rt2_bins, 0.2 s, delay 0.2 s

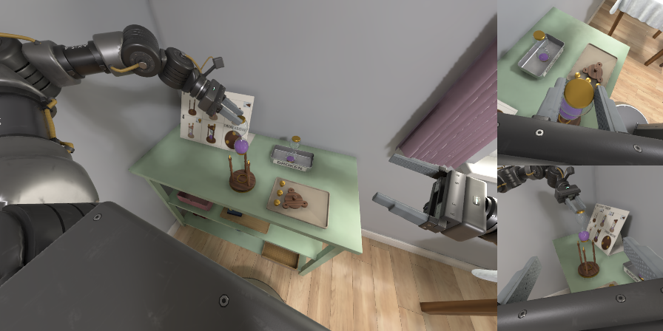R 427 -134 1184, 25 97 -7, 97 -24 8, 110. L 527 269 1156, 30 -70 -65, -92 -40 0, 39. Camera 121 34 1452, 59 29 -75, 44 -90 0

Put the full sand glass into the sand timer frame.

0 128 128 128 128 128 128 0 128 128 94 131 129 128 187
